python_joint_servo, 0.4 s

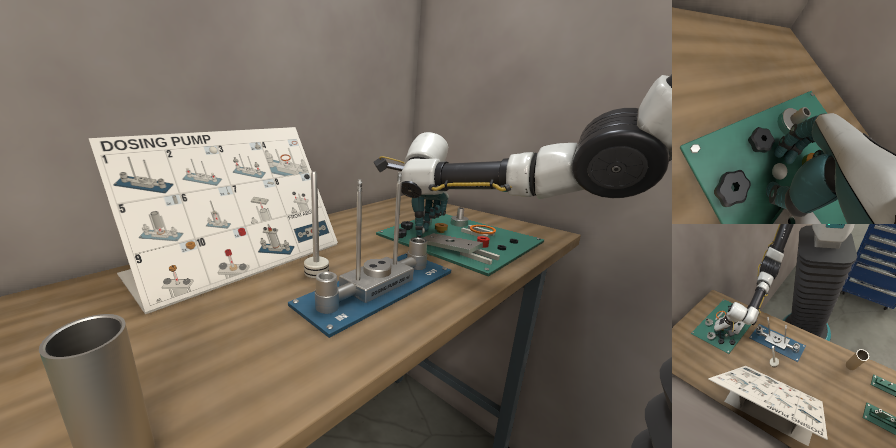R joints 27 21 53 -18 -74 81, 481 -530 843, 0 0 -100, 7 -100 0, 30, tips 15 24 124, 24 69 125, 6 70 125, -10 40 66, -22 39 60. Torso joints 443. Base. Camera 305 280 1133, 43 -84 -33, -89 -45 -1
arm.servo_j([0.470, 0.369, 0.928, -0.314, -1.284, 1.417])
arm.gripper.move(0.030)
arm.move_thumb(0.015, 0.024, 0.124)
arm.move_index(0.024, 0.069, 0.125)
arm.move_middle(0.006, 0.070, 0.125)
arm.move_ring(-0.010, 0.040, 0.066)
arm.move_little(-0.022, 0.039, 0.060)
torso.move(0.443)
base.move(0.000, 0.000, 0.000)

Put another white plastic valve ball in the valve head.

arm.gripper.move(0.019)
arm.move_thumb(0.015, 0.030, 0.124)
arm.move_index(0.024, 0.063, 0.125)
arm.move_middle(0.006, 0.065, 0.125)
